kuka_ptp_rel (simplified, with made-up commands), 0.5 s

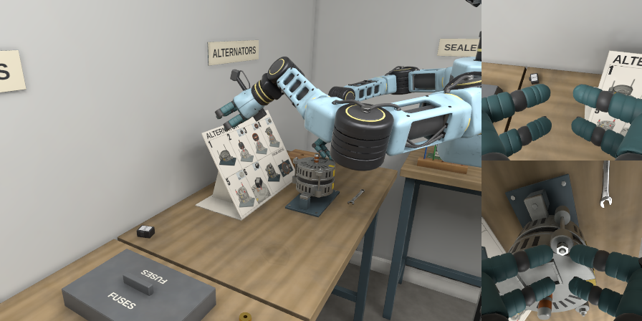R joints 81 40 -92 108 83 -75 -99, 448 -86 141, 4 16 -99, -97 24 0, 13, tips 19 -15 109, 19 15 109, -19 14 109, -19 -14 109. L joints 76 62 -65 108 -134 70 -36, 628 299 331, 79 9 -61, 12 -99 0, 18, tips 19 17 109, 19 -17 109, -19 -18 109, -19 17 108. Torso joints 787. Base. Camera 83 1064 565, 50 -79 -34, -84 -54 0

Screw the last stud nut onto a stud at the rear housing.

R: PTP_REL {A1 -0.29, A2 -2.03, A3 0.81, A4 -3.20, A5 5.08, A6 -5.21, A7 -40.80}
R: GRIP(0.0)
R: SET_thumb({thumb_x 0.0, thumb_y 9.1, thumb_z 0.0})
R: SET_index({index_x 0.0, index_y -9.3, index_z 0.0})
R: SET_middle({middle_x 0.0, middle_y -8.7, middle_z 0.2})
R: SET_ring({ring_x 0.0, ring_y 8.4, ring_z 0.6})
L: GRIP(18.0)
